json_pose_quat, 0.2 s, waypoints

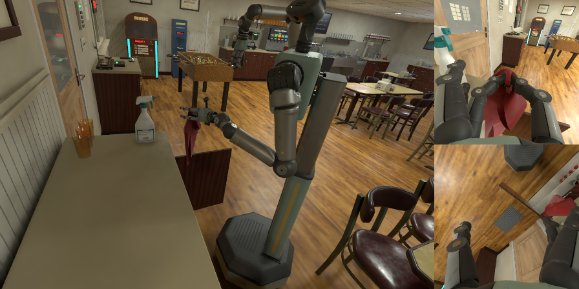R 420 -262 1328, 0 0 -100, 0 100 0, 126, tips 0 -76 145, 23 103 129, 0 74 147, -23 103 129. L 515 99 1113, 89 -44 -13, -44 -90 1, 1, tips 0 14 145, 23 -77 146, 0 -5 148, -23 -77 145. Camera -28 1111 1562, 31 -81 -49, -90 -41 11
{"right": {"position": [0.420, -0.262, 1.328], "rotation": [0.001, 0.000, -1.000, 0.001], "gripper": 0.126, "thumb": [0.000, -0.076, 0.145], "index": [0.023, 0.103, 0.129], "middle": [0.000, 0.074, 0.147], "ring": [-0.023, 0.103, 0.129]}, "left": {"position": [0.515, 0.099, 1.113], "rotation": [0.155, 0.734, -0.168, 0.640], "gripper": 0.001, "thumb": [0.000, 0.014, 0.145], "index": [0.023, -0.077, 0.146], "middle": [0.000, -0.005, 0.148], "ring": [-0.023, -0.077, 0.145]}}

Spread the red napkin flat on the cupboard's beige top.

{"right": {"position": [0.420, -0.245, 1.317], "rotation": [-0.012, 0.031, -0.999, -0.013], "gripper": 0.123, "thumb": [0.000, -0.070, 0.145], "index": [0.023, 0.102, 0.130], "middle": [0.000, 0.068, 0.147], "ring": [-0.023, 0.102, 0.130]}, "left": {"position": [0.520, 0.104, 1.130], "rotation": [0.153, 0.728, -0.164, 0.647], "gripper": 0.000, "thumb": [0.000, -0.003, 0.138], "middle": [0.000, 0.019, 0.135]}}
